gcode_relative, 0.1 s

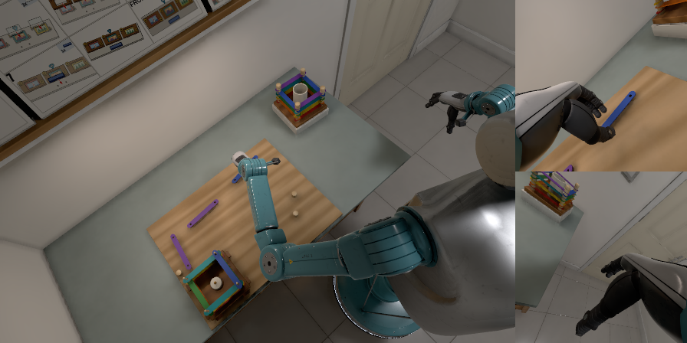R 414 -227 169, 0 0 -100, 100 0 0, 96, tips 15 -12 123, 21 106 124, 4 106 125. L 523 452 69, 4 1 -100, -94 -34 -4, 31, tips 15 -24 124, 21 -70 125, 4 -70 125. Base. Camera -4 452 1070, 45 -4 -89, -31 -94 -12

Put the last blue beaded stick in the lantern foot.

T2 G91 G1 X10.1 Y-5.4 Z-4.4 A-0.2 B0.1 C2.8 S31.5
